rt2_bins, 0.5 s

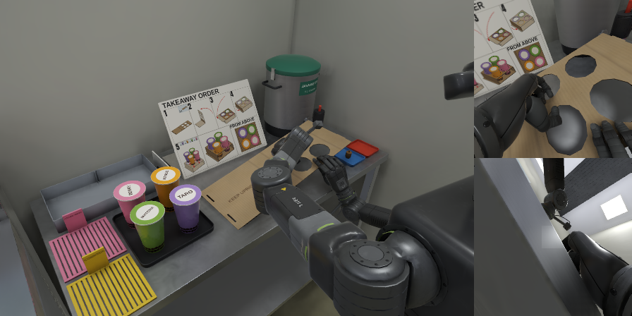R 613 -166 77, 97 9 23, -25 38 89, 0, tips 16 40 123, 22 53 126, 5 50 124, -12 47 122, -28 49 109. L 683 -95 65, 10 -38 -92, -98 -17 -4, 12, tips 17 -27 107, 18 -65 109, 6 -44 66, -10 -42 59, -21 -40 53. Base. Camera -142 514 748, 75 -35 -56, -42 -91 0

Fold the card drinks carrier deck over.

0 128 128 128 128 128 128 255 128 128 128 128 128 128 128 128 128 128 128 128 128 128 128 114 149 158 128 128 128 185 127 135 128 127 120 127 128 128 133 128 128 130 128 130 131 128 128 128
